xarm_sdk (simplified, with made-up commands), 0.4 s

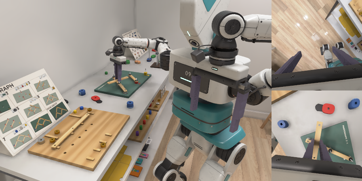R 171 -600 898, 5 1 -100, 6 -100 0, 21. L 349 268 1107, 0 0 -100, 0 -100 0, 128. Base. Camera 829 571 1442, -51 -74 -43, -82 57 -2
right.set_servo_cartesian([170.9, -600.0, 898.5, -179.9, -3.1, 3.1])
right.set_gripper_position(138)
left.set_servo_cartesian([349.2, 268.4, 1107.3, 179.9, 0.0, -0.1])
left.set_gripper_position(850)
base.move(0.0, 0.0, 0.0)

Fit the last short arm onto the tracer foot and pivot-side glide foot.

right.set_servo_cartesian([71.0, -659.7, 890.6, -179.8, -3.9, -8.2])
right.set_gripper_position(3)
left.set_servo_cartesian([349.2, 268.4, 1106.9, 179.9, -0.1, -0.1])
base.move(0.2, 0.0, 0.0)
